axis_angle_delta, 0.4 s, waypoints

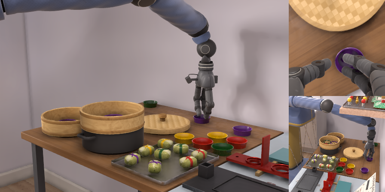R 1016 -283 49, 0 0 -100, 44 90 0, 23, tips 0 -23 177, 15 22 178, -15 22 178. Base. Camera -120 -1376 471, 59 78 -22, 80 -60 -1

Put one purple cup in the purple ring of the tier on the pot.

position: 0.0 0.1 -2.1; rotation: -0.21 -0.82 0.53 0.1; gripper: 0.8; thumb: 0.0 0.9 0.0; index: 0.0 -0.7 0.0; middle: 0.0 -0.7 0.0
base: 0.0 0.0 0.0
